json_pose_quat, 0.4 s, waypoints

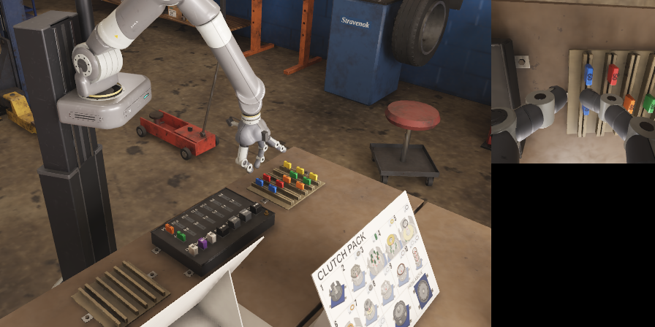R 545 77 115, 4 10 -99, 45 88 10, 13, tips 0 -19 176, 30 125 157, 0 17 178, -30 123 159. Base. Camera 878 -1318 983, -21 83 -52, 97 26 2
{"arm": {"position": [0.545, 0.077, 0.115], "rotation": [0.010, 0.235, 0.971, 0.051], "gripper": 0.013, "thumb": [0.000, -0.019, 0.176], "index": [0.030, 0.125, 0.157], "middle": [0.000, 0.017, 0.178], "ring": [-0.030, 0.123, 0.159]}, "base": [0.000, 0.000, 0.000]}

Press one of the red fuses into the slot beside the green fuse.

{"arm": {"position": [0.577, 0.139, 0.090], "rotation": [0.014, 0.234, 0.971, 0.053], "gripper": 0.012, "thumb": [0.000, -0.018, 0.175], "ring": [-0.030, 0.124, 0.157]}, "base": [0.001, 0.000, 0.000]}
